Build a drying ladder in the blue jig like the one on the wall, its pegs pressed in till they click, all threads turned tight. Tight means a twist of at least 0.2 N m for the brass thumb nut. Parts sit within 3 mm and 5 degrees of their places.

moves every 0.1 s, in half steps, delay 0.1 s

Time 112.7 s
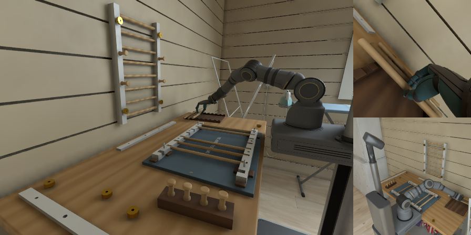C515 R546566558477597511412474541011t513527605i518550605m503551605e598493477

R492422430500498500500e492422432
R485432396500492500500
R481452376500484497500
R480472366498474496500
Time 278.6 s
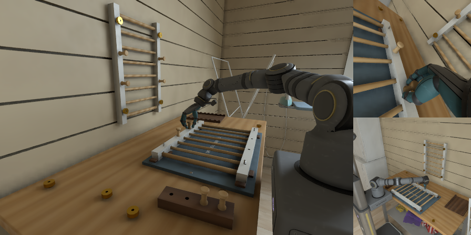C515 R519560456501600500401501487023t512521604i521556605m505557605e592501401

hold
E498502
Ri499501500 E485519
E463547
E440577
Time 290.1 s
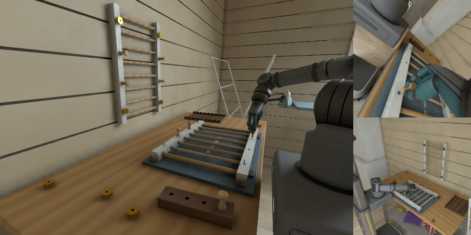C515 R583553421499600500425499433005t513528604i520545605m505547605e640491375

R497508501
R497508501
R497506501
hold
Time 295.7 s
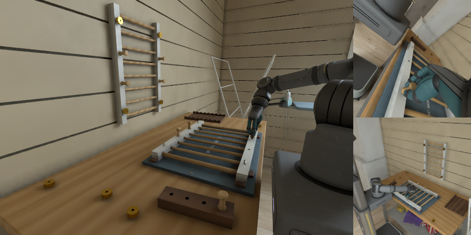C515 R583557421498600501426499433005t512528604i520544605m505546605e640492375

hold
hold
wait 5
R499500502
hold
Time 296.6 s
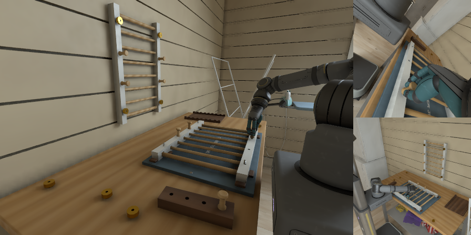C515 R583557421498600501426499433005t512528604i520544605m505546605e640492375

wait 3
Rt500511497i499495498m500494497
R497506501t501514495i499493497m500492496
R497510501t501515495
R500512500
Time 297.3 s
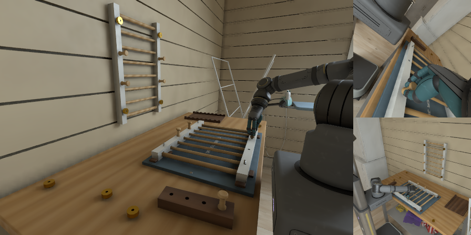C515 R583558421498600501426499433004t513528604i520543604m506546605e640492376

R500516500i498495498
R500518500
R497518501
R499520502
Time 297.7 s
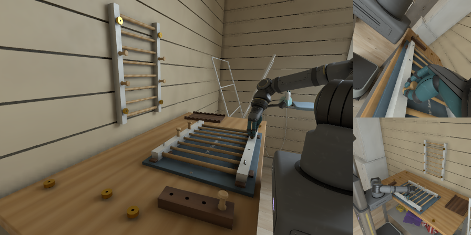C515 R583559421498600501425499433004t513528604i520542604m506546604e640493376

R501524503498500499500
R501522503
R500524504
R500528504
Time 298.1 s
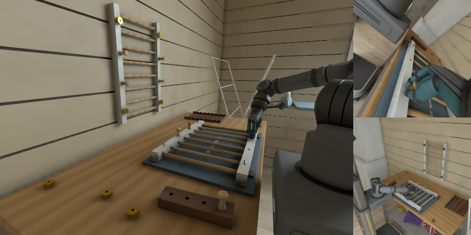C515 R583560421498600500426498433003t512530603i519542604m507549605e640493376

R500530504
hold
Rt501509498i499497499m498491497
Rt500506499i499500500m498494498
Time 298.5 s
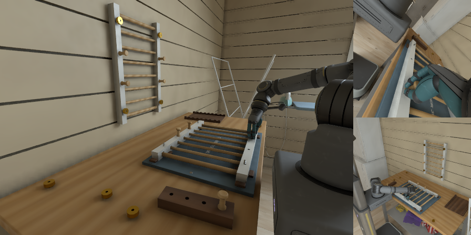C515 R583561421498600500426499433003t514530603i519541604m507549605e640494377

Rt499504500i500501501m498495499
hold
R497516503t500502500m500497500
R497510503t500500499i500500499m501500500
R497504503t500499500m501501500
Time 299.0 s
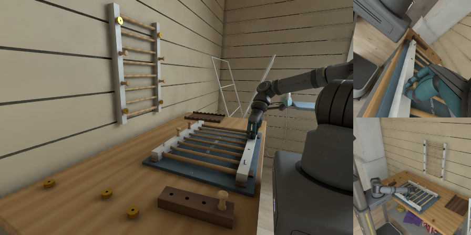C515 R583561421498600501426499433003t514529604i519541604m505548605e640494377

R497500501t499499500i500502500m501502500
R497498501t499498500i500503500m500503500
R497498501t499497500i500503500m500504500
Rt498490500i501515501m500509500
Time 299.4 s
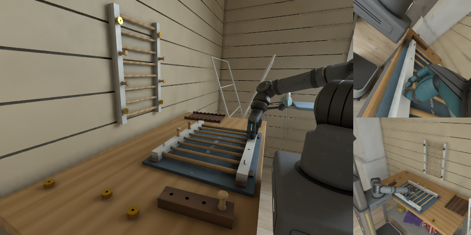C515 R583561421498600500426499433007t515527604i519543604m506550605e640494376

Rt498488500i501516501m500509500
Rt498492500m499507500
Rt499498500
Rt500502500
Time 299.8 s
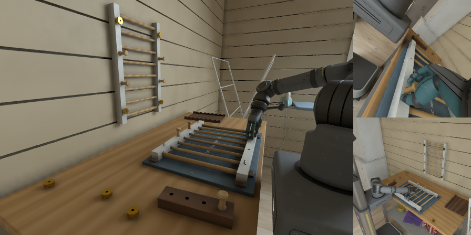C515 R583561421498600500426499433030t513516604i520558605m506559605e640494376

Rt500502501i500501501
R500488500
R500468500
R498436499
R496400494e498462480
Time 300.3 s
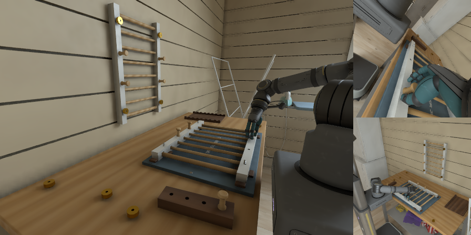C515 R583559421498600500425499433030t513518605i520561606m505561605e640492376

R490392467500494500500
R483412428500484500500
R473448391500470500500
R469476369498460499500
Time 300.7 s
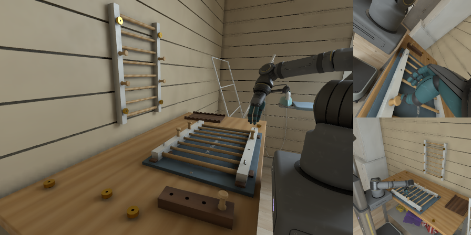C515 R582541415498600501428499430030t513518605i520561606m505561605e640485370

R466494361498452499500
R464500361498448499500
R456502364498446499500
R448502367498446499500
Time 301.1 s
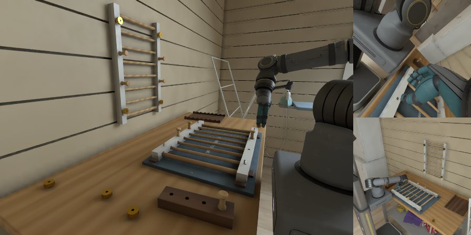C515 R575538388499600501454500411030t513518605i520561606m505561605e642480361

R436500370498446499500
R427500375498446499500
R418500382498446499500
R408502389497446501500
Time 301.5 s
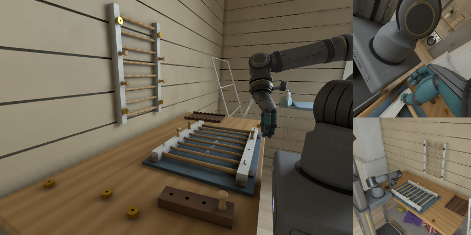C515 R565538367500600500482500402030t513518605i520561606m505561605e638478366

R399502394499446502500
R393500400499446502500e332462574
R389502403499450502500e317464548
R388506405499454502500
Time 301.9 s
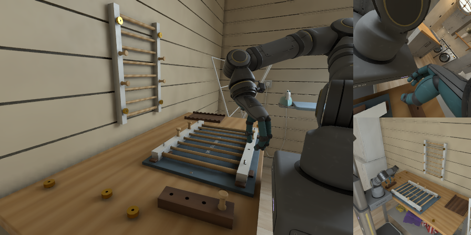C515 R548538347501600501517501401030t513518605i520561606m505561605e615472382

R403530415499466502500
R429568437499478502500
R457590464
R480584485
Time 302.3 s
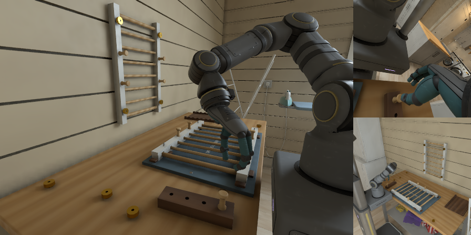C515 R530543331501600501539500408030t513518605i520561606m505561605e584470385

R493558497
R500528500
hold
hold
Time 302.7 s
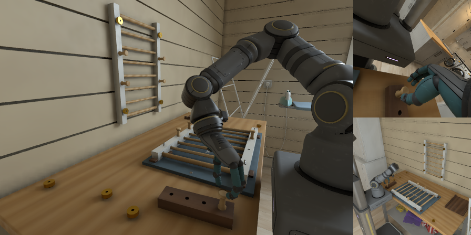C515 R528556329500600500540500409030t513518605i520561606m505561605e575473386

R499500502
hold
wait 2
R497510501
R497522503498500499500
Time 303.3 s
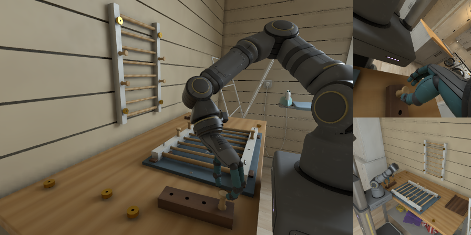C515 R528556329500600500540500409030t513518605i520561606m505561605e575473386

R497530503
R497532501
R499526502
R500518500
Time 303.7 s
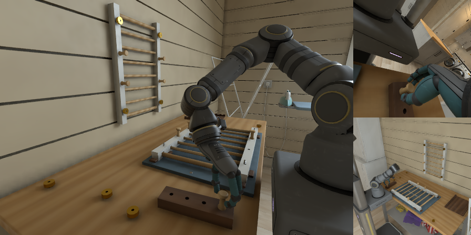C515 R527561330500600500540499409030t513518605i520561606m505561605e573476387

hold
R500502500
hold
R499500502
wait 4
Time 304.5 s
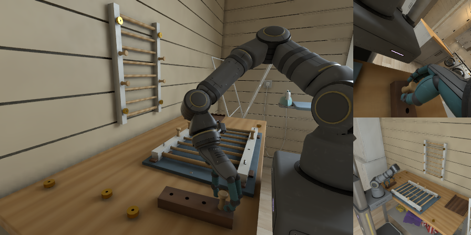C515 R527563330500600500540500409030t513518605i520561606m505561605e572477387

R502500501
hold
hold
R499498502
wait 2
Rt500506500i500494500m500495500
hold
Rt500506500i500493500m500495500
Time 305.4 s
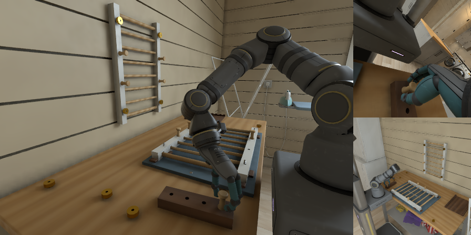C515 R527563330500600500540500409028t513519605i520560606m505560605e572477387

Rt500505500i500493500m500495500
Rt500505500i500493500m500495500
Rt500505499i500493499m500495500
Rt500505499i500493499m500495500
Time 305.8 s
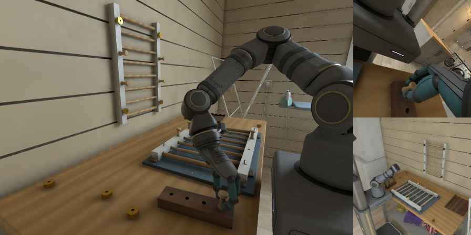C515 R527563330500600500540500409013t513526605i520551606m505553605e572477387

Rt500505500i500494500m500495500
Rt500499500i500495500m500499500
Rt500503499i499499499m500499499
Rt501508497i498498498m500498498
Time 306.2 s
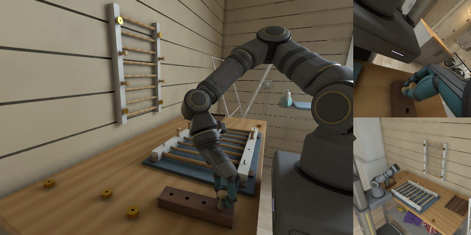C515 R527563330500600500540500409006t513528605i521545606m505549606e572477387

Rt501509497i499500499
Rt501509497i499498499m500495498
Rt500507498
hold
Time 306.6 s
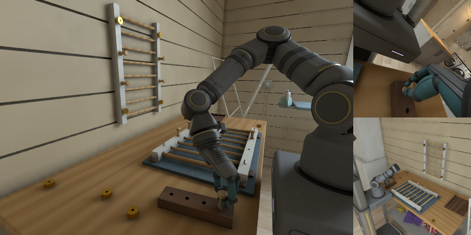C515 R527563330500600500540500409004t513531604i520545605m505550605e572477387

hold
R500494500
R500486500
R502464501
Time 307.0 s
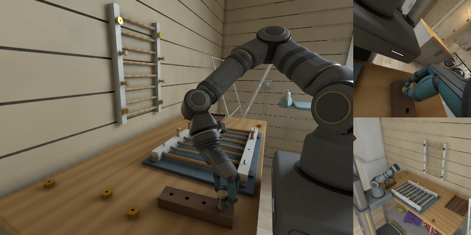C515 R527563330500600500540500409004t513530604i520544605m506549605e572477387

R499446508
R486434533500504500500
R470434565500510500500
R453454600500524500500
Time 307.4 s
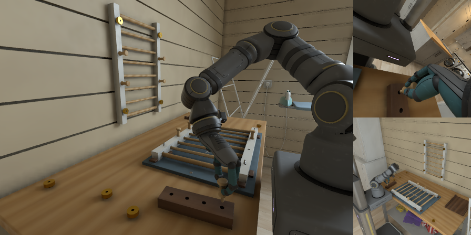C515 R527554332500600500540500408004t513530604i520544605m506549605e576473386

R445478620500534500500
R438496630500544500500
R437500632500548500500
R445500635500552500500
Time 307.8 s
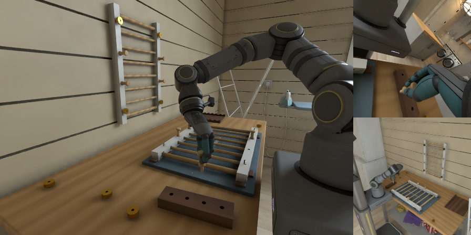C515 R517548352500600499521499402004t513530604i520544605m506549605e581475388

R457500636502552501500
R493502634502552501500
R532502624502550501500
R580500597500550500500
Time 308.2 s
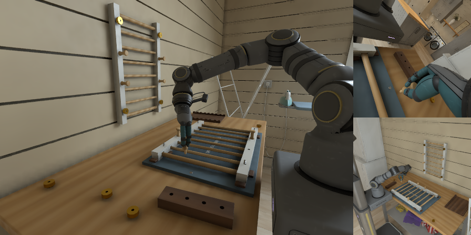C515 R510548377500600499489499401004t513530604i520544605m506549605e583478391

R613500566501550498500
R634500538501552498500
R641500521501552498500e628456429
R643500515500550500500
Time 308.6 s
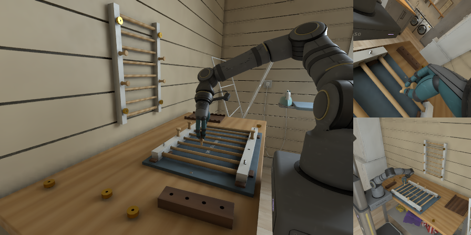C515 R531549392500600500454500411004t513530604i520544605m506549605e608471383

R644500514500548500500
R642502513498542499500
R634506512499532497500
R602516511499520497500
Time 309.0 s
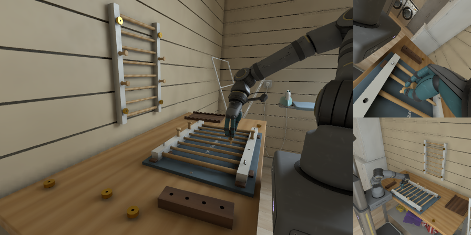C515 R555549394499600500432499427004t513530604i520544605m506549605e623466370

R564524508t499507498i500498499
R528520505
hold
hold
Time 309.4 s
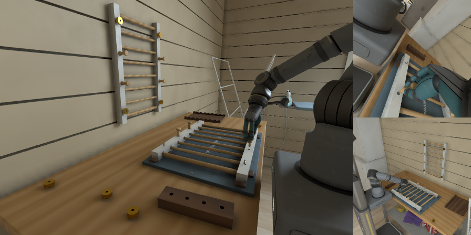C515 R569552395500600500425500433004t513530604i520544605m506550605e629467363

hold
hold
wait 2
R500502500502500505500
R501504498509500515500
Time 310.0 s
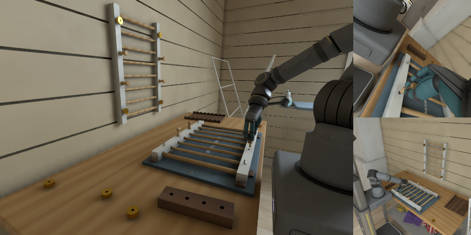C515 R569552395499600500426500433004t513530604i520544605m506550605e630467363

R502508496511500515500
R502510496509500510500
R500510500
R499508502
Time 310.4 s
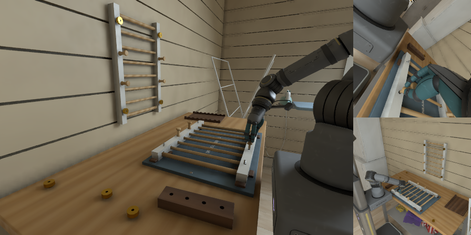C515 R570554395492600505426498433004t513530604i520544605m506550605e633468360

hold
R497502501
hold
hold
Ri500499500m499494498
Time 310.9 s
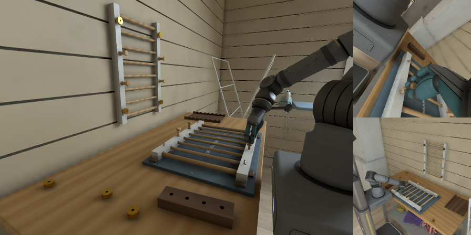C515 R570555395492600505426498433004t513530604i520544605m506550605e633469360

hold
hold
hold
R500502500
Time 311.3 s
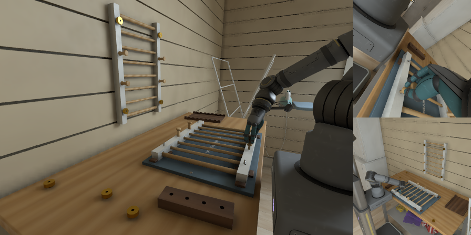C515 R570555395492600505426498433003t513530604i520544605m505549605e633469360

R498504499
R498504499
R498504499
R498504499
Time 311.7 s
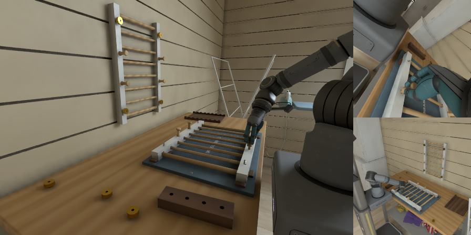C515 R570555395492600505426498433003t513530604i520544605m505549605e633469361

R497506501
R497506501
R499506502
R500498500
